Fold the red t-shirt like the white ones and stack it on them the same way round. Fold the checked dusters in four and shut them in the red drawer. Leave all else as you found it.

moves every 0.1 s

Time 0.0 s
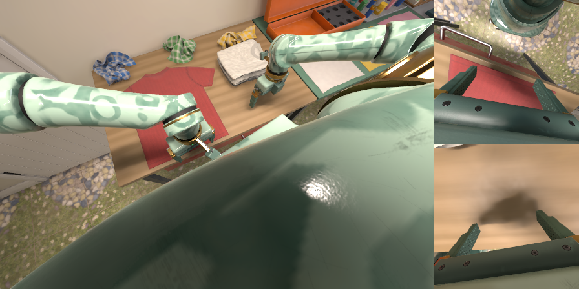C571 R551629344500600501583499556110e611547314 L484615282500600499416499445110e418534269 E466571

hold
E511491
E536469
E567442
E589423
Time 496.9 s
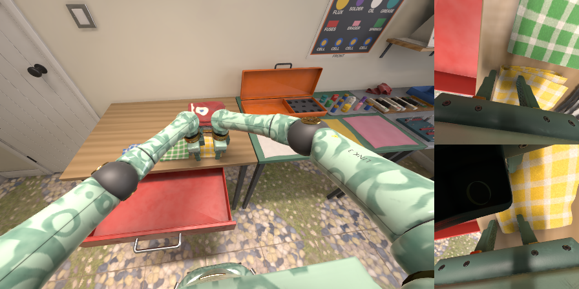C549 R502641357489599503488496599039e557562308 L480641353510599505489497599040e443576286 E492548

R500501499 L500501500
R500501499 L501501500
hold
hold
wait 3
R500501498 L500501498
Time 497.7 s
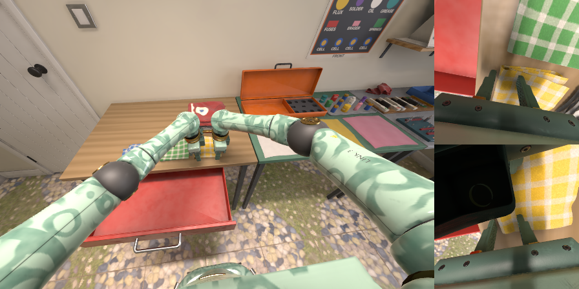C549 R502641357489599503488496599040e557563308 L481642353510599505489496599040e444576286 E492548

R500501496 L500501496
R501501493 L500501493
R502501490 L501501490
R502501488 L502501488
R502501487 L502501487
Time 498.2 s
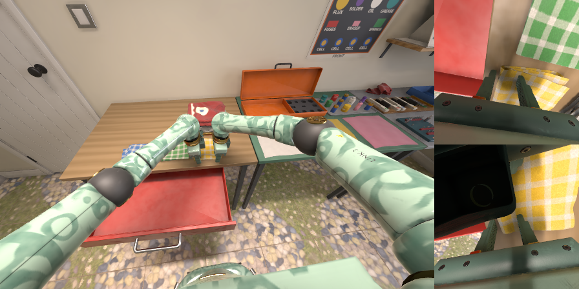C549 R502641353489599503488495599040e560562308 L481642349509599505489496599040e440580284 E492548

R502501487 L502501487
R502501487 L502502487
R502501487 L502502487
R502501487 L501502487
R502501487 L502502486
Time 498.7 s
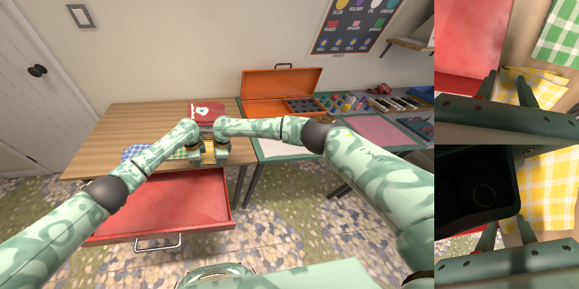C549 R503641346489599503488495599040e565562308 L482642343510599505489496599040e435584281 E492548

R503501487 L502502486
R503501487 L502502486
R502502487 L502502487
R502501489 L501502488
R501501491 L501502490
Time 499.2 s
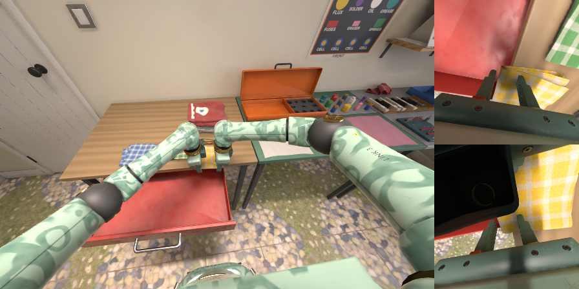C549 R503641341489599503488495599040e569561308 L483642337510599505489496599040e432587278 E492548

R501501494 L501502493
R501501496
hold
hold
hold
R501501500503500500500 L500501499502499500500
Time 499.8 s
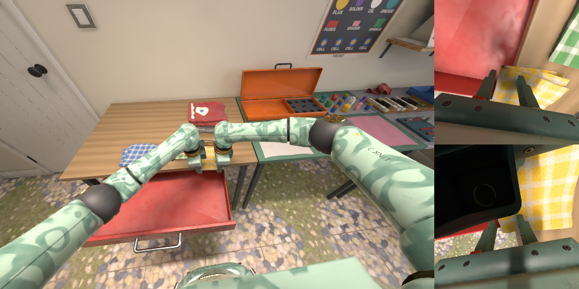C549 R504641339489599503488496599040e570561308 L483642336510599505489496599040e431588278 E492548

R501501500506500500500 L500501498506499500500
R501500499510500501500 L500501498510500501500
R501500499512501501500 L500500498513500502500
R501500500514501502500 L500500499514500502500
R500500500515500502500 L500500499515500502500
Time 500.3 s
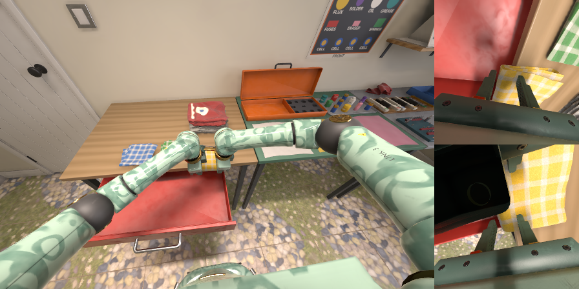C549 R504641339488597521489478597039e574561307 L483642336508597523488478597040e426592273 E492548

R500501499515499502500 L500501499515500502500
R500501500515500502500 L500501499515500502500
R500502500515500502500 L500502500514500502500
R499502500515500502500 L500503501515500502500
R500502500515500502500 L500503500515500502500
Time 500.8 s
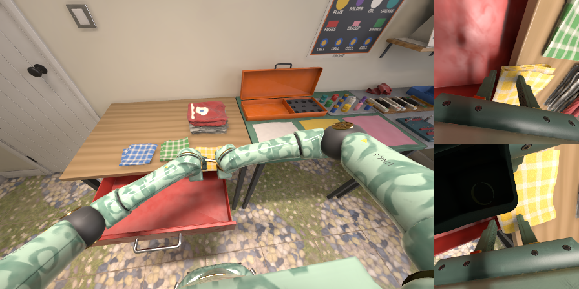C549 R504642339485587546490452587039e577565305 L483643336504588548489453587040e422597267 E492548

R500502501515500502497 L500502500515500502497
R500502501515500502497 L500502500515500502500
R500502500515500502500 L500501501515500502500
R499501500515500502500e500514494 L500501500515500502500
R499501500515500502500 L500501500515500502500
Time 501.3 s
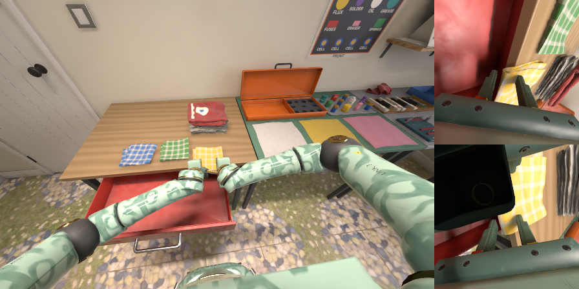C549 R504643340482572567492431572036e578573302 L483644336502572570491431571037e419600261 E492548

R499501500515500502500 L499502500515500502500
R500501500514500502497 L499501501514500502497
R500500501512500502500 L500500500512500501500
R500500500509500501500 L500500499509500501500
L500500500505500501500
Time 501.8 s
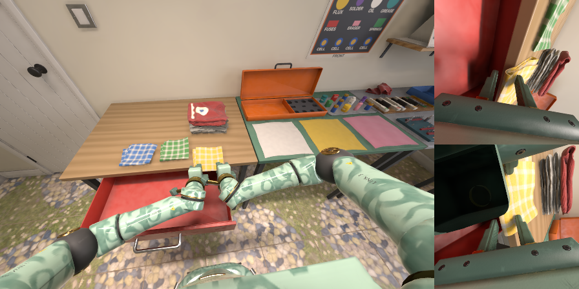C549 R504644340481554582494416554033e578580298 L483644336500554584493416554034e419603257 E492548

hold
hold
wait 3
R500498500501499500494 L500499500500500500493
R500497501501499500487 L499497501500501500486
R500497501 L499497501
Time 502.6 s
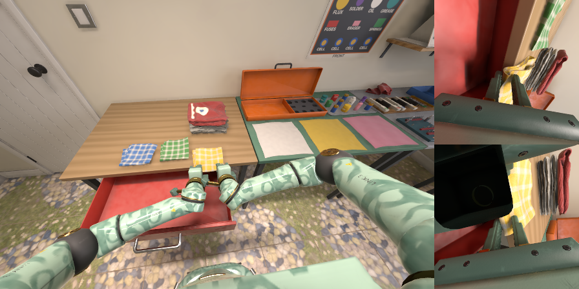C549 R504643340480553583493415552021e578580298 L483644337500553585493415553020e419603257 E492548

R499498501500500501490 L499498501500500500490
R499497501500500501490 L500497501500500500490
R500497502500500500495 L500498502500500500496
R500497502 L500497502
R500497502500500500495 L499497503
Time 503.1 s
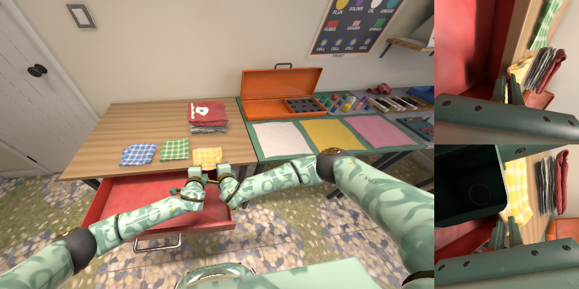C549 R503642341480553583493415552010e578579298 L483642337501553585494415553006e419603257 E492548

R500497501500500501495 L499497503
R499497501500500501495
L500498500
R500498500
L500499500
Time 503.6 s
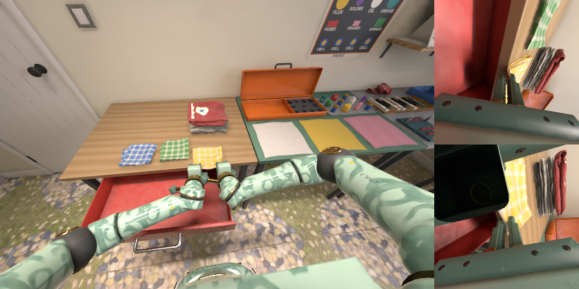C549 R503641341479553583494415553009e579579298 L482642338501553585494415553005e418603257 E492548

hold
hold
R500497499498500499500 L501496499498501500500
R500493499496500499500 L501493498496501500500
R500488498493500499500e502486507 L500488498493500499500
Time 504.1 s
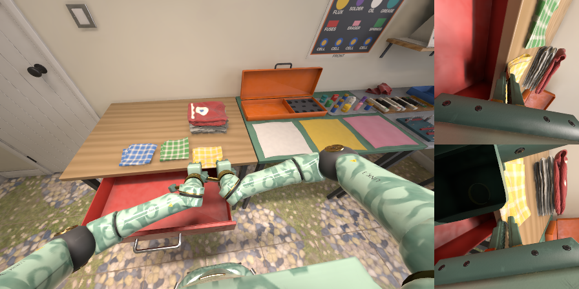C549 R503639341480556580494417556004e579578299 L483640337501556583494417556005e418602258 E492548

R500486497491500498500 L500486498491500499495
R500484498490500498500 L501484498490500499500
R500484497490500498500 L501484497490500499500
R501484497489500498500 L500483497489499499500e502494510
R501484497488500498490 L500484497488499499500
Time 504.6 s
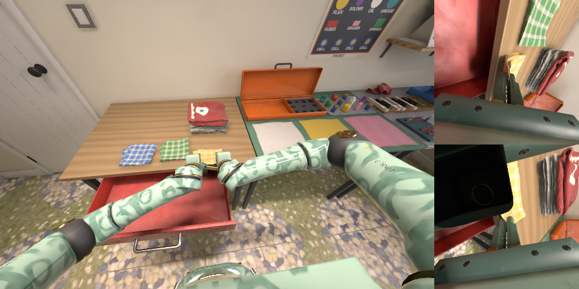C549 R503631340481570569491429570004e581569303 L483631336502570571492429570004e418600261 E492548

R500483498488500498500 L500483497488500498500
R500484497488500498500 L500484497488500498500
R500484497488500498500 L500483497488500499500
R500484496488500498500 L500483497487500499500
R499483496487500498500 L499483496487500499500
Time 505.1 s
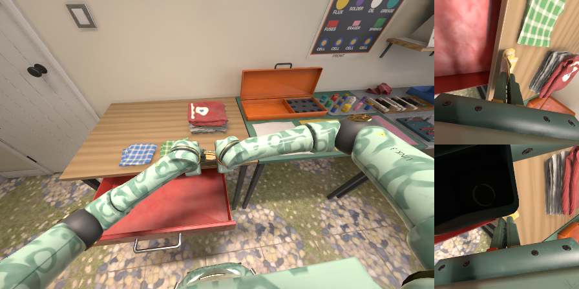C549 R503622338483584552489446584004e582559306 L483623335505584554491447584004e421597266 E492548

R498483496487500498500 L498484496488500498500
R497483497488501498500 L496484496488500498500
R496485496488501498500e492481505 L496484496488500499500
R494488496487500498500 L494487496487500499500
R492492495487500498500 L492492496487499499500
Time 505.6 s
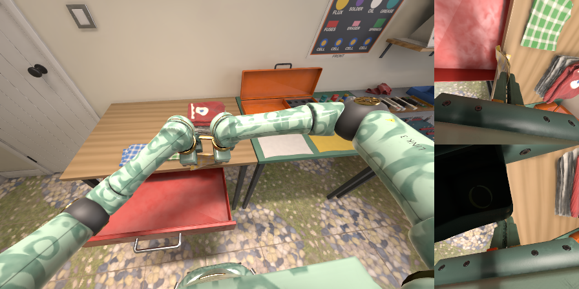C549 R501615336486594532489467594004e579550309 L480616333507594534490467594004e424593272 E492548

R489499495488500498500 L488500496488499498500
R487506496491500499500 L486506497490500499500
R488511498494500500500 L488512498493500499500
R492514499497500500500 L492514499
R496516500 L495516500
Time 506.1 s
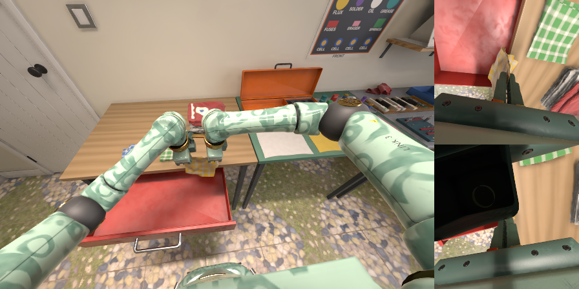C549 R495620335488597520488479597004e572552310 L475621332508597522489479597004e422591272 E492548

R497517500 L497517500
R498518500 L498518500
R500518500501500500500 L499518500
R500518500 L500517500501500501500
R500517500501500500500 L500516500
